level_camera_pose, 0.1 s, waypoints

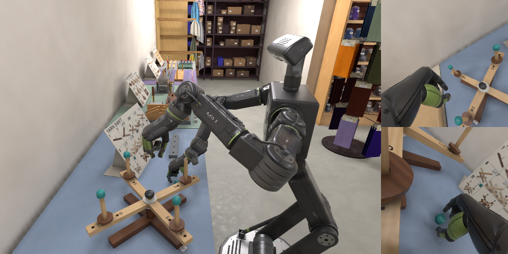R -58 751 992, 0 100 0, -100 0 0, 28, tips 15 17 124, 15 76 125, 6 44 75, -10 41 66, -22 39 60. L -102 401 666, 0 100 0, 98 0 19, 0, tips 15 -35 125, 16 -58 126, 6 -43 74, -10 -40 66, -21 -39 60. Base. Camera 772, 1 42 91, 100 -1 0
R486688498500600500400500500028t500500500i500500500m500500500r500500500l500500500 L474600417500600500598500519000t500500500i500500500m500500500r500500500l500500500 B500500500

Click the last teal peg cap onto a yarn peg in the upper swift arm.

R485689498500600500400500500028i500499500l500500499 L475600416500600500598500519000i500499500 B499500500
